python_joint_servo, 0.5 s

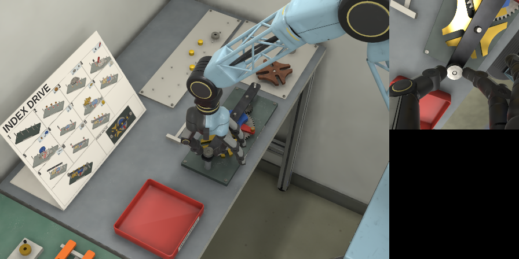R joints -9 25 -1 116 1 40 162, 618 81 86, -2 -1 -100, -90 -44 2, 25, tips 0 -24 176, 30 95 176, 0 24 179, -30 95 176. Torso joints 495. Base. Camera 154 940 1371, 32 -54 -78, -86 -51 0
arm.servo_j([-0.165, 0.433, -0.024, 2.032, 0.011, 0.700, 2.819])
arm.gripper.move(0.025)
arm.move_thumb(0.000, -0.024, 0.176)
arm.move_index(0.030, 0.095, 0.176)
arm.move_middle(0.000, 0.024, 0.179)
arm.move_ring(-0.030, 0.095, 0.176)
torso.move(0.495)
base.move(0.000, 0.000, 0.000)

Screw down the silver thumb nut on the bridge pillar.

arm.servo_j([-0.028, 0.427, 0.150, 2.036, -0.127, 0.701, 2.201])
arm.gripper.move(0.038)
arm.move_thumb(0.000, -0.032, 0.175)
arm.move_index(0.030, 0.110, 0.168)
arm.move_middle(0.000, 0.030, 0.178)
arm.move_ring(-0.030, 0.109, 0.169)
